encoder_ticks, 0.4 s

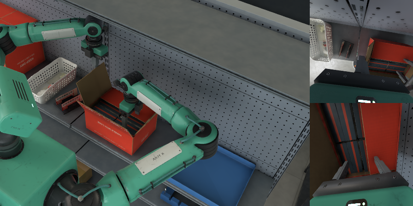R joints 101 28 -99 103 97 -84 -15, 558 -74 136, 2 0 -100, 100 -2 2, 80. L joints 101 34 -86 88 99 -101 53, 634 175 244, -1 0 -100, -3 -100 0, 0. Torso joints 654. Base. Camera -235 -583 1182, 63 32 -71, 53 -84 9
3199,2372,921,3222,3157,1097,1873,80,3201,2440,1071,3051,3177,898,2655,0,654,0,0,2048

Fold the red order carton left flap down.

3189,2372,919,3221,3155,1102,1870,80,3212,2398,1065,3034,3187,904,2681,0,653,0,0,2048
